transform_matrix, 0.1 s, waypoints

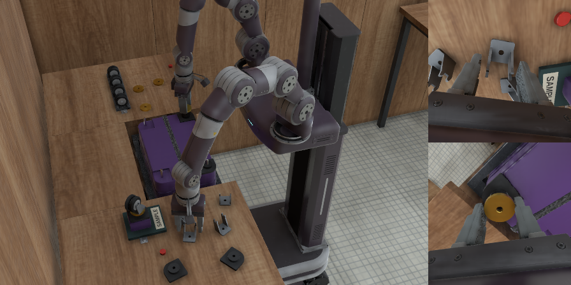R 316 -197 76, 0 0 -100, 49 87 0, 45. L 439 347 41, 0 0 -100, 93 -36 0, 54. Base. Camera 643 1355 1273, -20 -72 -66, -96 28 -1
right matrix: -0.872 0.490 0.001 0.316 0.490 0.872 -0.001 -0.197 -0.002 -0.001 -1.000 0.076; gripper: 0.045
left matrix: 0.361 0.933 -0.001 0.439 0.933 -0.361 -0.002 0.347 -0.003 0.000 -1.000 0.041; gripper: 0.054
base: 0.000 0.000 0.000

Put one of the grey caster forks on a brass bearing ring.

right matrix: -0.876 0.482 0.006 0.316 0.481 0.876 -0.004 -0.197 -0.007 -0.001 -1.000 0.068; gripper: 0.035
left matrix: 0.369 0.929 0.002 0.439 0.929 -0.369 -0.001 0.347 0.000 0.003 -1.000 0.037; gripper: 0.014
